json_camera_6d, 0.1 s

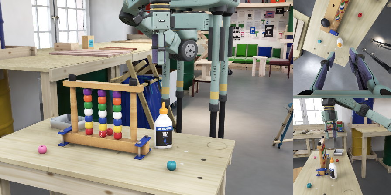R 43 -128 1033, 1 97 23, -9 -23 97, 41. Camera 414, 0 -97 -23
{"arm": {"position": [0.043, -0.128, 1.033], "rotation": [-0.996, 0.027, -0.086, -0.090, -0.230, 0.969], "gripper": 0.041}}

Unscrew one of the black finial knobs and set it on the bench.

{"arm": {"position": [0.003, -0.126, 1.002], "rotation": [-0.931, -0.084, 0.354, 0.364, -0.215, 0.906], "gripper": 0.041}}
